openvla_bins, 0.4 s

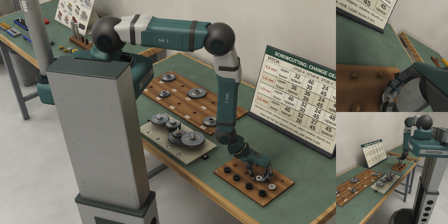R 333 239 1657, 11 82 56, 97 2 -22, 16, tips 15 30 125, 24 61 126, 7 61 126. Base. Camera 1173, -9 -82 -56

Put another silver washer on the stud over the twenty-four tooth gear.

108 96 126 128 122 124 4 128 128 128 128 128 128 128 128 128 128 128 128
